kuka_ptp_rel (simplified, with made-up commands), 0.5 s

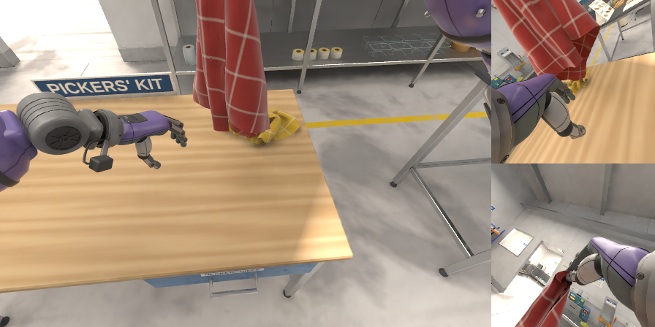R joints 91 36 -39 118 36 -52 42, 535 -20 1418, 72 50 -48, 39 27 88, 0, tips 16 42 125, 22 55 126, 6 49 124, -12 47 122. L joints 79 61 -77 113 66 -38 10, 481 138 984, 12 -12 -98, -69 70 -18, 60, tips 15 -9 124, 21 -84 126, 4 -85 125, -13 -84 121. Torso joints 499. Base. Head -5 52. Camera 122 -6 1385, 61 -5 -79, -9 -100 0

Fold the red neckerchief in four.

R: PTP_REL {A1 0.33, A2 -0.05, A3 0.06, A4 -0.02, A5 0.12, A6 -0.15, A7 -0.03}
L: PTP_REL {A1 19.65, A2 0.05, A3 -23.83, A4 0.18, A5 -0.56, A6 8.95, A7 7.70}
SET_torso({t1 -1.0})
